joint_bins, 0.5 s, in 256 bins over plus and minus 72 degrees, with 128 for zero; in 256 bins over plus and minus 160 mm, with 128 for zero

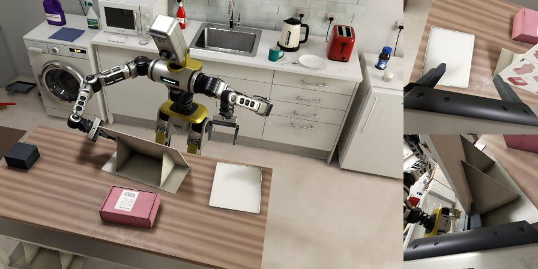R joints 80 38 -88 63 -29 83 -61, 492 -111 144, -32 85 -41, 86 9 -50, 3. L joints 143 105 -109 133 -98 100 39, 332 420 231, 49 12 -87, 24 -97 0, 110. Torso joints 434. Base. Camera 1534 887 1373, -68 -33 -65, -45 89 3

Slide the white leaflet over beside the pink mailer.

128 124 128 127 127 126 130 0 128 128 128 128 128 128 128 255 128 128 128 128
